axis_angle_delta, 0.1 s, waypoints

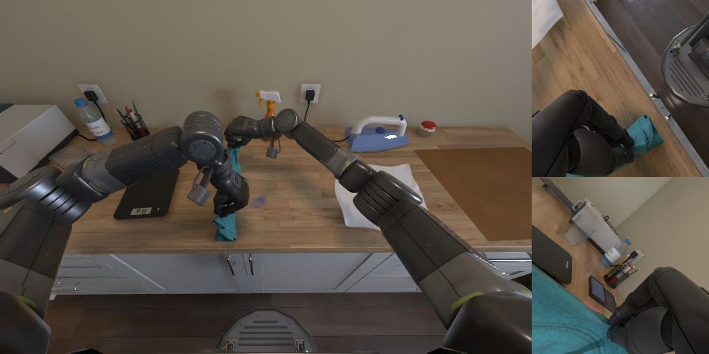R 607 116 1052, 28 47 -84, 11 85 52, 0, tips 14 37 125, 18 51 126, 3 50 125, -12 47 122, -28 49 109. L 343 112 1048, 0 48 -87, -4 87 48, 0, tips 14 -38 126, 22 -51 126, 4 -51 125, -13 -47 121, -28 -49 109. Base. Head 0 48. Camera 73 1 1480, 67 0 -74, 0 -100 0

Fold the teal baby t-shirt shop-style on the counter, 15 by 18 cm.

right position: 0.0 2.8 -0.4; rotation: 0.94 -0.34 0.04 0.7; thumb: 0.4 2.5 -1.0; index: 0.1 -1.5 -0.6; middle: 0.1 -0.6 -0.3; ring: 0.0 0.0 0.0; little: 0.0 0.1 0.0
left position: 0.0 2.7 -0.9; rotation: 1.00 0.02 -0.01 3.1; thumb: 0.4 -2.8 -1.1; index: -0.2 1.5 -0.6; middle: 0.0 0.5 -0.3; ring: 0.0 -0.1 0.0; little: 0.0 0.0 0.0
base: -0.1 0.0 0.0
head: -0.2 -0.1
